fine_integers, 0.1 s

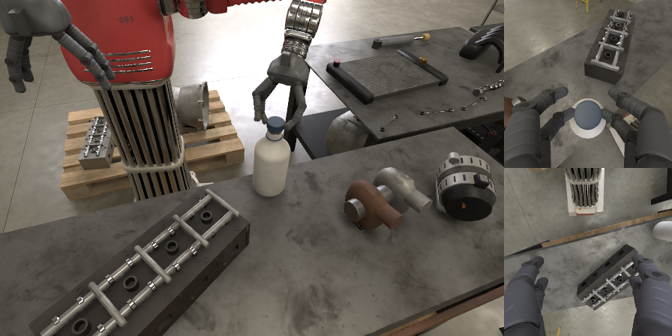R 472 23 1296, 0 0 -100, 0 100 0, 126, tips 18 -74 147, 18 74 147, -18 74 147, -18 -74 147. L 455 432 1165, 59 -30 -75, -46 -89 0, 59, tips 18 38 147, 18 -38 147, -18 -27 147, -18 27 147. Camera 998 300 1595, -67 10 -73, 11 99 3
47188,2252,129559,-15,-31412,-1,12610,1842,-7382,14668,1842,7363,14674,-1842,7363,14674,-1842,-7363,14674,45529,43182,116507,27131,-6665,10237,5940,1842,3784,14689,1842,-3755,14682,-1842,-2653,14715,-1842,2696,14691

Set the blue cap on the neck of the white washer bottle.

47144,2255,129578,-15,-31417,0,12610,1842,-7381,14668,1842,7362,14675,-1842,7362,14675,-1842,-7362,14675,45600,43192,115692,27136,-6644,10267,5999,1842,3770,14689,1842,-3786,14685,-1842,-895,14204,-1842,981,14193
